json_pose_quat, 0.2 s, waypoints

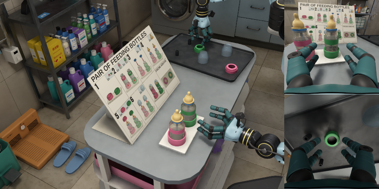R 221 -649 70, 0 0 -100, -50 87 0, 52, tips 19 -34 131, 19 34 131, -19 35 131, -19 -34 131. L 376 -88 71, 67 -74 0, -74 -67 1, 72, tips 19 44 131, 19 -44 131, -19 -44 131, -19 44 131. Base. Camera 680 620 832, -8 -76 -64, -98 16 -7
{"right": {"position": [0.221, -0.649, 0.070], "rotation": [0.001, -0.258, 0.966, -0.002], "gripper": 0.052, "thumb": [0.019, -0.034, 0.131], "index": [0.019, 0.034, 0.131], "middle": [-0.019, 0.035, 0.131], "ring": [-0.019, -0.034, 0.131]}, "left": {"position": [0.376, -0.088, 0.071], "rotation": [0.289, 0.647, -0.284, 0.646], "gripper": 0.072, "thumb": [0.019, 0.044, 0.131], "index": [0.019, -0.044, 0.131], "middle": [-0.019, -0.044, 0.131], "ring": [-0.019, 0.044, 0.131]}, "base": [0.000, 0.000, 0.000]}

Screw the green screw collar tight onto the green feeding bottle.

{"right": {"position": [0.221, -0.649, 0.047], "gripper": 0.053, "thumb": [0.019, -0.035, 0.131]}, "left": {"position": [0.392, -0.105, 0.071], "rotation": [0.289, 0.647, -0.283, 0.646], "gripper": 0.073, "thumb": [0.019, 0.045, 0.131]}}
